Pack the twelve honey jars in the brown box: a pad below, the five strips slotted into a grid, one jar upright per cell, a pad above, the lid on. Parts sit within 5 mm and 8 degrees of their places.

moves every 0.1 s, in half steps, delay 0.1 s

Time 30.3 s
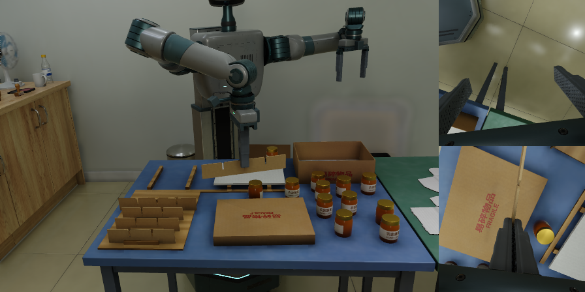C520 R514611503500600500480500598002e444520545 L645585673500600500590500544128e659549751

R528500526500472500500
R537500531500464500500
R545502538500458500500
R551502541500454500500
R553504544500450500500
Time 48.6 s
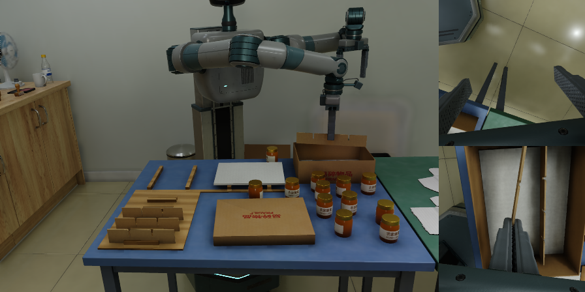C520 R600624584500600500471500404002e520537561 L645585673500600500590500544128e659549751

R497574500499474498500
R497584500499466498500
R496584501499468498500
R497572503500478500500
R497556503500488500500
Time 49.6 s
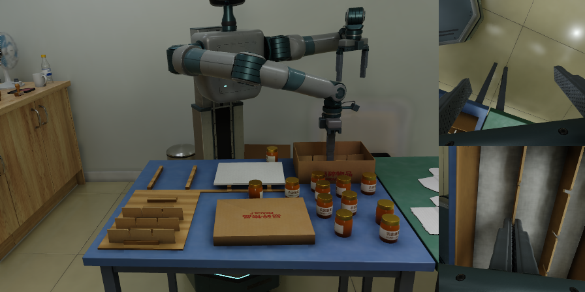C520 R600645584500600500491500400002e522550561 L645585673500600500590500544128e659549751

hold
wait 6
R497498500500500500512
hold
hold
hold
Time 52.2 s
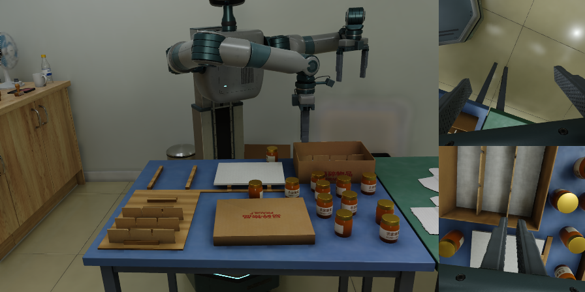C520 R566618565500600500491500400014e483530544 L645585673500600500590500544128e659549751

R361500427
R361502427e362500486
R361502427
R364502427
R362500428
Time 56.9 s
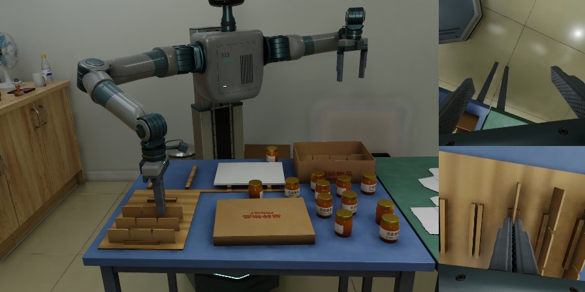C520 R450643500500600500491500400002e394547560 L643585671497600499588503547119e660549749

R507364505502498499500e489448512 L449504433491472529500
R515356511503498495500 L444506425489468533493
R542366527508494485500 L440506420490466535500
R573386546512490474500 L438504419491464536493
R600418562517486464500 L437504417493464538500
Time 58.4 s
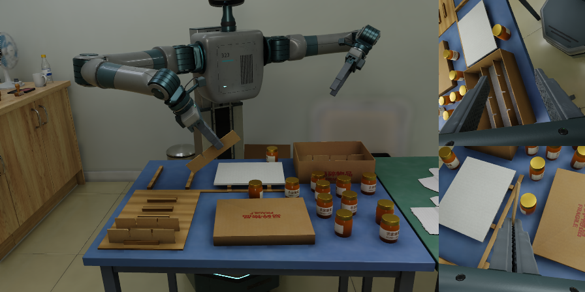C520 R502603530558576528522518404002e393545560 L609588623438574472520549585064e670549723

R625474572510490447500 L443500417508476543492e513516441
R623474574509490445500 L441500419509476545500e512516437
R623472574509492445500 L441498419511478546494
R622472572509494445500 L442498420511480546500
R622472572509494445500 L444498419512482545493
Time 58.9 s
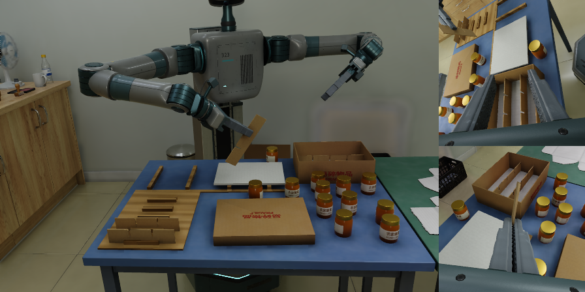C520 R526598545579549537535514407002e399555557 L597588607423554465491544589051e672552711

R619472572507496447500 L444498419513482546500
R619472572507496447500 L444498419515484548493
R614472569507498447500e566610485 L444498419515486548500
R608472565507498449500 L444498422515488548493
R588476554506500458500 L444496422515490548500
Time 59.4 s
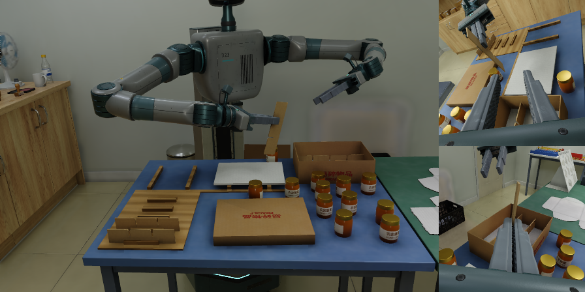C520 R550592558589517542542505409002e410574553 L587588590414531461469529591029e672561695

R565482542504500468500 L445496420516490547494e485564418
R536488524 L449496425515492545500e481564419
L452496431514494541497e476566423
R504496505 L459498443513496536500e477562436
L468496454509498529500e478554450
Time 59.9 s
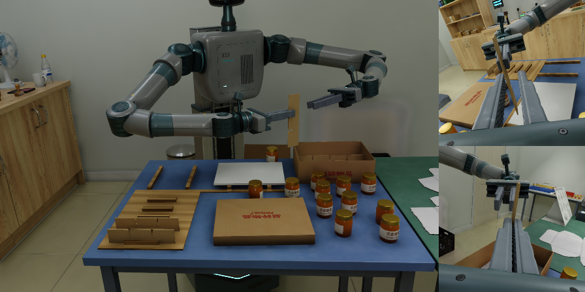C520 R561590565590500543543500410002e417585554 L577588575409508458459508591021e669573680

L478496471506498519500
hold
L495498497
hold
hold
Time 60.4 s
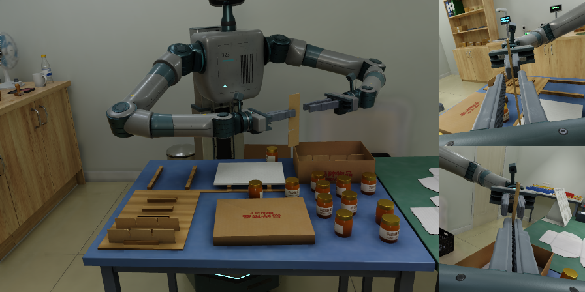C520 R561590565590500543543500410002e417585554 L573588570409500458458500591021e667578677

L490510498
L481522493
L460540484500498500500
L444548477
L440544475
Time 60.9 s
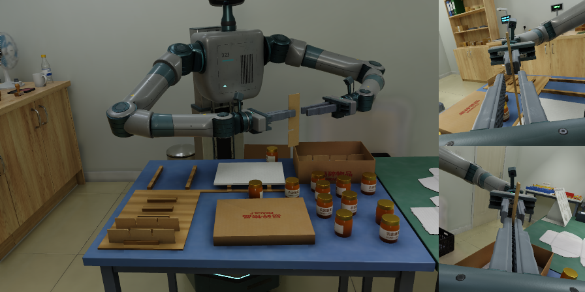C520 R561590565590500543543500410002e417585554 L569593568410500457457500590021e665582673

L446530477
L466518487
L480506496
hold
L498498501500500500480
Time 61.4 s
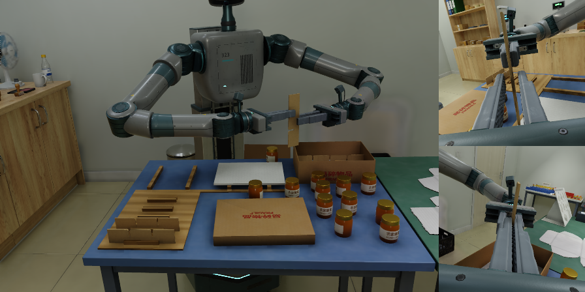C520 R561590565590500543543500410002e417585554 L562597565410500457457500590021e662586668

L498498501
hold
hold
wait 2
R500498503499500498514
hold
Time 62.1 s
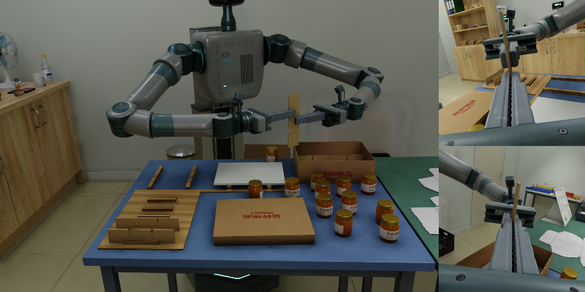C520 R561590565591500543543500409006e417585554 L562597565410500457457500590002e662586668

R500498503
hold
R492498499 L508498506
R478498493 L522498513
R452500478500500503500 L538500520496500493500
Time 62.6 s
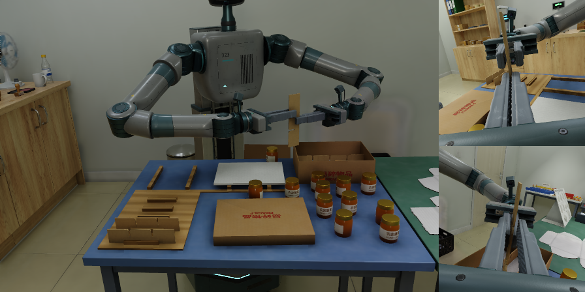C520 R560590564591500543543499409016e416585554 L563597565410500457457500590002e663586669

R422506461501500510500 L550506525490500482500
R401514445498500520500 L552510524484502469500
R392522435496502532500 L540514519482504460500e522438510
R392528429494502542500 L528516511479506454500e520430499
R394532425493502548500 L521518506480506452500
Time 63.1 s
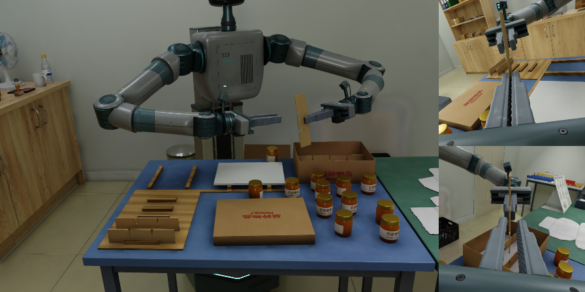C520 R543593554590514542542504409016e403575557 L571599569410513458460517590002e667577674

R395534424495504549500 L520518504480508452500
R394534425493504551500e468420506 L520518504480510452500
R394534425493506551500e475428505 L518516506479512454500
R393532423493506551500e484436503 L518516506481514453500
R393534423493508551500e485442505 L519516507481516453500
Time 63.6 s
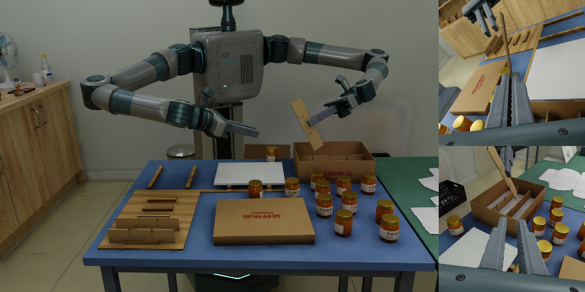C520 R522600539581544538536513408016e396559559 L575603569415535460475540588002e669564672

R391532422492510552500e491450502 L521516506481516453500
R391534425492510552500e499458498 L519518507482518455500
R391532425490510550500e502462496 L519516507482520455500
R391530425490510550503 L521514506484522453500
R390530423489512549500 L522514507485524455500
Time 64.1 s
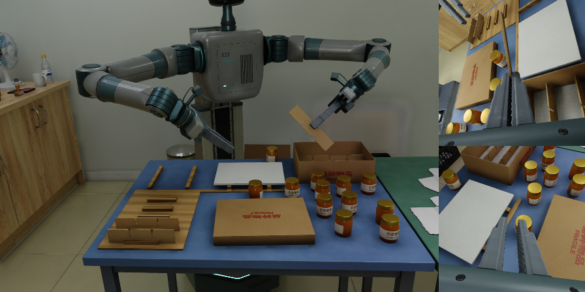C520 R500607523564571530524519405017e394551560 L579607570425556464501555584002e669553668

R388528422488512550500 L522514507486524456500
R388530422486514549500 L522514507486526456500
R390528420486514549500 L522514507488528458500
R391528422485514547500e522476486 L522514507489530457500e486454462
R390526423485514547500e522474486 L523514509491530458500e484454463
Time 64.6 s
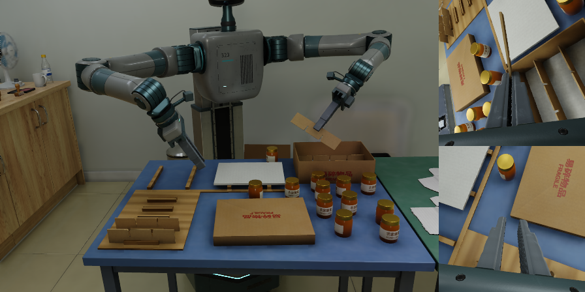C520 R478613507540590519509516402019e396546559 L583610571438573471532557575002e667545663

R388524422483514548500 L523512509492530457500
R388528422482516547500 L523514509493532458500
R388536422482516547500 L523512509495534460500
R399556428483514541500 L525512508496534461500
R415580441485512534500 L525512508496536461500
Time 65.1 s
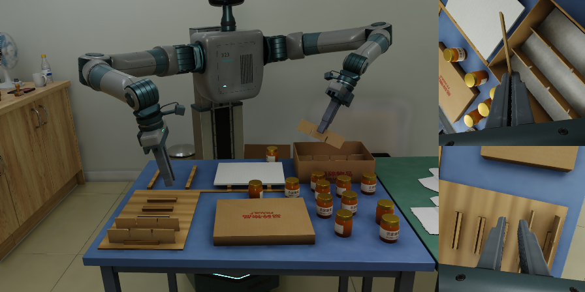C520 R456620491511599506495506400019e399543557 L588613573455587479563547562002e664537656

R439590460488508526500 L525512508499536462500
R466582479 L523510509500538463500
R487558490 L523508509503538463500
R496532498 L525510510503538463500e468466454
Re510502494 L525510510504538465500
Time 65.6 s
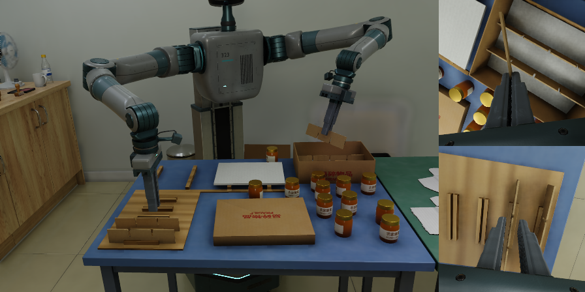C520 R448634485500600501491501400019e402548555 L592615574474596488586528543002e659531648

L526510509507538465500
L526512509508540467500
L526520509510538468500
L522526507509534474500
L516532507507526481500
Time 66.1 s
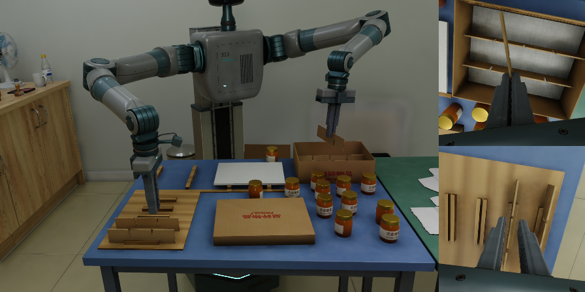C520 R448635485500600500491500400019e402547555 L597619575495600498598506519002e653526640

L511530507505516488500
R501496504
hold
hold
hold
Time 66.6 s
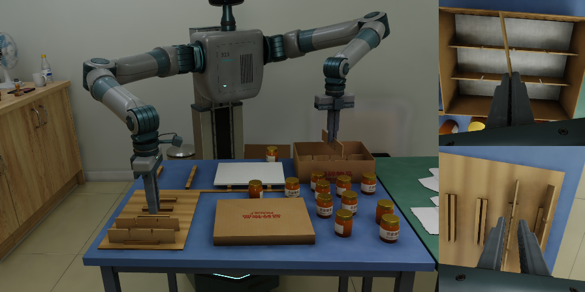C520 R448635485500600500491500400019e402547555 L598623576500600500599500512002e651527637

hold
hold
R503496503
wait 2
R503506503 L501516502
R503518503 L501532502500504500500
R503538503 L501544502500516500500
R501552502 L501544502500530500500
R501552502 L500544503498534501500
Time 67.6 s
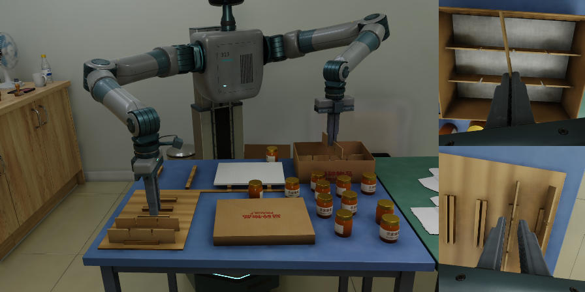C520 R449638485500600500491500400019e403549554 L599627575500600501600500508002e651531635

R501542502 L500544503498532501500
R501526504 L500546503
L500542503
L500530503500504500500
hold
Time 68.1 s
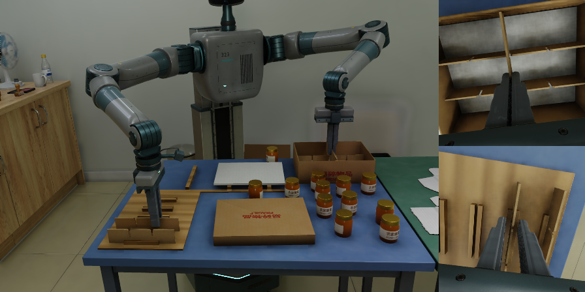C520 R449646485500600500491500400019e404552554 L598636575500600500600500492002e651537634

L501506502
R500496503500500500481
hold
hold
hold
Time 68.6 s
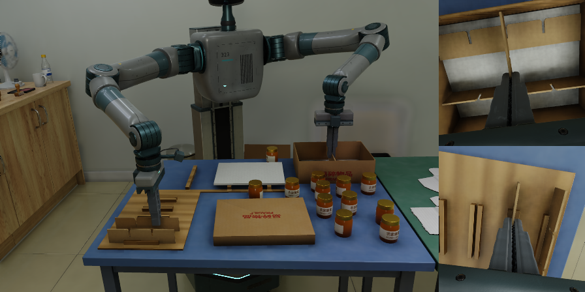C520 R449646485500600500491500400002e404552554 L598638575500600501600500491002e651537634

hold
hold
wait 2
L501498504
hold
hold
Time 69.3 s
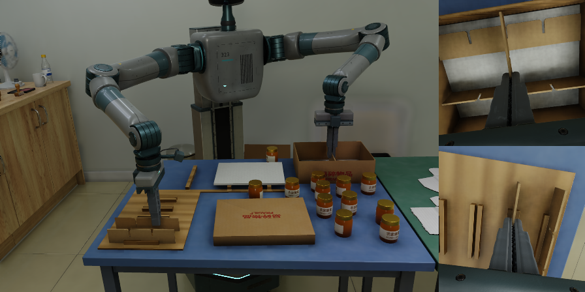C520 R449646485500600500491500400002e404552554 L599638575500600501600500491002e651537634

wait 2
L503502503
L503504503
L503510503e495502494
L503512503
L500512503
L498510501
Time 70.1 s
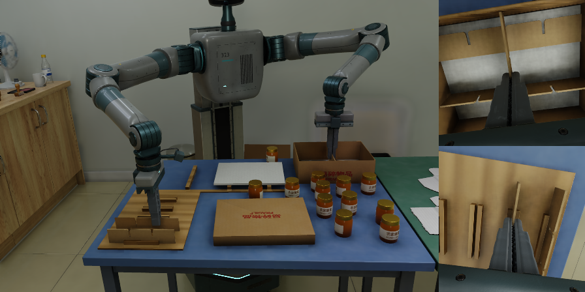C520 R449646485500600500491500400002e404552554 L599640576500600501600500491002e651537633

L498510501
L500512503
L500512503
L501514504
L503514503
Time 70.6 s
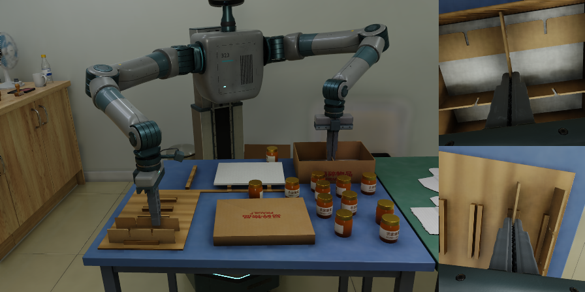C520 R449646485500600500491500400002e404552554 L599642576500600501600500491002e651539633

L503514503
L501510502
hold
hold
L501498502500500500500
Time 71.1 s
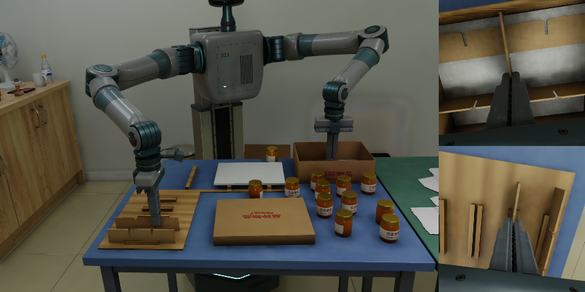C520 R449646485500600500491500400002e404552554 L599644576500600501600500491002e650540632

hold
hold
hold
L500498503498500501512
hold
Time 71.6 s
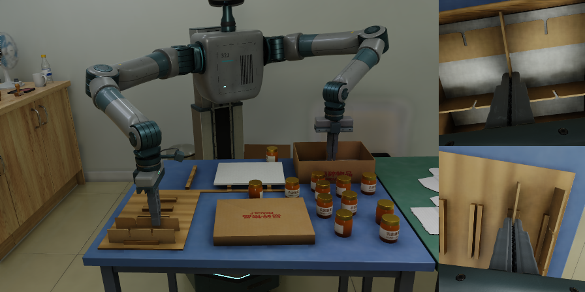C520 R449646485500600500491500400002e404553554 L599644575500600501600500491004e650540632

hold
hold
hold
R503488503 L501490502499500498500
R503472503 L500476503
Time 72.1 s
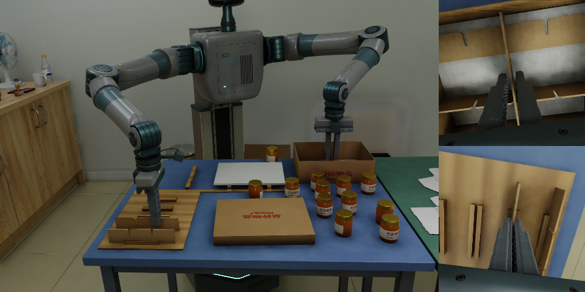C520 R449646485500600500491500400002e404552554 L599644576499600501600501491014e651540633

R503440503 L500444503
R500408503 L501406504
R501378504 L498378501497496503500e508432528
R504362505 L494366502495488510500e513434536
R523362517503498495500 L487382500493476516500e518448543
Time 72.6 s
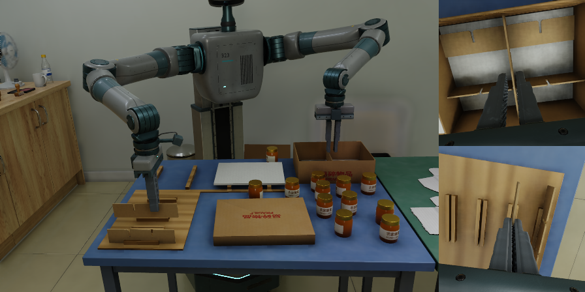C520 R449629485501600500491500400002e401546555 L598627575499600499600501493014e652530637

R545374535508494485500 L486410499494468524500
R575398554512490474500 L483442499492462528500
R599426570514486464500 L482464497493460532500
R613450580517484459500 L479474497493458532500
R620466585518484456500e494512502 L479480497494458534500
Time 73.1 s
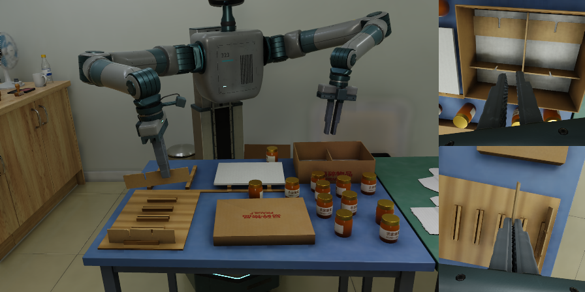C520 R463610495517598507498508400002e398541557 L595614575482598492597519517014e657528646

R622474588516484454500e494516502 L479480497497458534500
R622478588515486453500e493516504 L480482496499460535500
R623480589515486453500 L482482497501460536500
R622478588514486451500 L480482498501462536503
R622478588514486451500 L480480498503462537500e519524534
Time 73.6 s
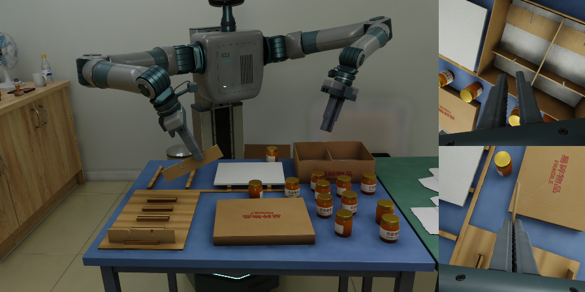C520 R487605512544588520513516402002e397544558 L591610574463591484581541542018e663533654

R621478586514488451500 L480480498503462537500
R621476586512488450500 L480478498506464537500
R621476586512490450500 L480480498507464539500
R620476585510490450500e513540491 L482478497508466540500
R620474585510490450500 L482478497511466541500
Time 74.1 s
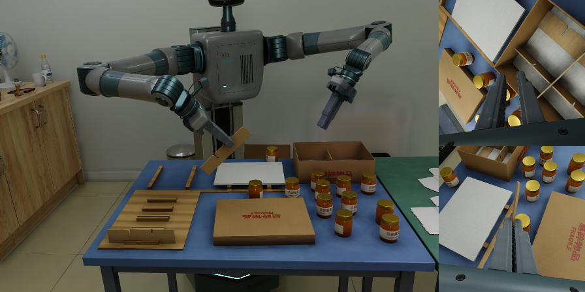C520 R510601528567567532527518405002e397552558 L587607573446580475555556562017e666538662

R620472585508492448500 L482478497511468541500
R617474584508492448500 L482478497512468542500
R617474584508494448500 L480478498514470541500
R615474583507494449500 L482478497515472542500
R615472583507496449500e545578485 L482476497515474542500
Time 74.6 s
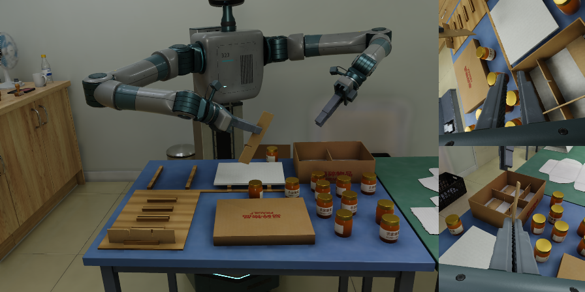C520 R534596545583539539537512408002e401562556 L583603572431566468524561576017e669545668

R613472583507496449500e554586486 L483478499516474544500
R610472580505496451500 L483476499516476544500
R603474575505498454500 L482476500519478544500
R588476567505500459500 L483474499519480544500
R568480552506500466500 L483476499521480546500
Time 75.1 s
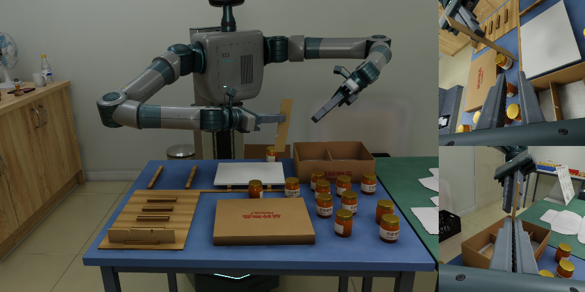C520 R555591560590510542542502409002e412580554 L580598571420548463493554584017e670553672

R545486535505500478500 L483476499521482546500
R523492520502500487500 L483476499523484546503e498544507
L483474499523486546500
L483474499523488546500
L483474499523490546500
